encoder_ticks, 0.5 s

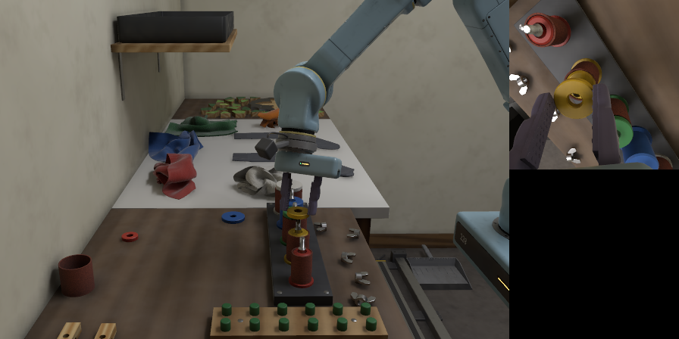R joints -12 31 -6 106 23 44 82, 571 125 120, 14 31 -94, 92 -39 0, 36. Torso joints 468. Base. Camera 635 910 444, -1 -95 -32, -100 1 0
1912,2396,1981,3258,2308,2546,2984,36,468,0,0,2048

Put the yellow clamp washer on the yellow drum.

1917,2407,1987,3263,2322,2530,2976,27,468,0,0,2048
